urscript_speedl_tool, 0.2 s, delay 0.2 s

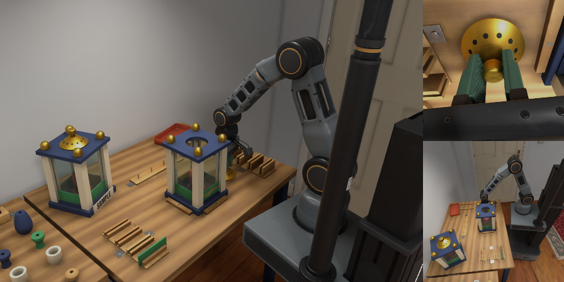R 62 686 1092, -1 100 0, -56 -1 -83, 23. Base. Camera 1516, 1 48 88, 100 -2 0

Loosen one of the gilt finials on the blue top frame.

speedl(in_tool([0.000, 0.000, 0.000, 0.00, 0.00, 0.00]), a=5)
rq_move(140)
set_base([0.000, 0.000, 0.00])
